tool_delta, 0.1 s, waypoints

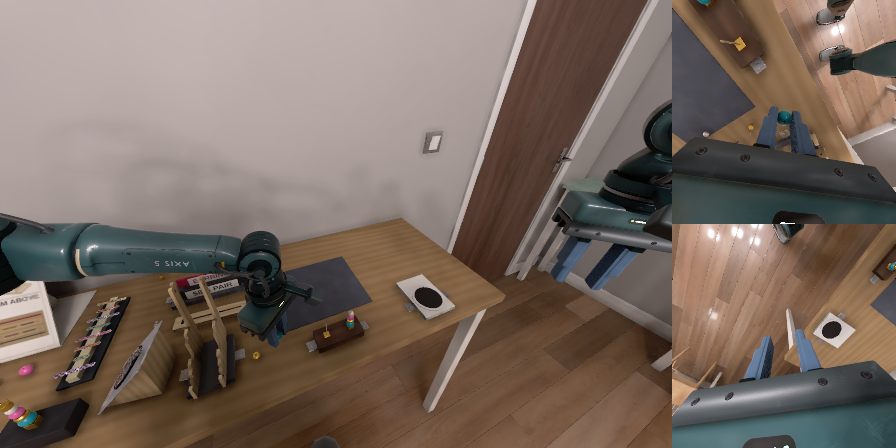R 360 238 246, 0 100 1, -92 -1 38, 31. L -120 432 276, -1 100 0, -40 0 -92, 18. Base. Camera 539, 0 52 86, 100 0 0

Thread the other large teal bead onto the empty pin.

R500499501500500500501 L530462490501501500497 B500500500
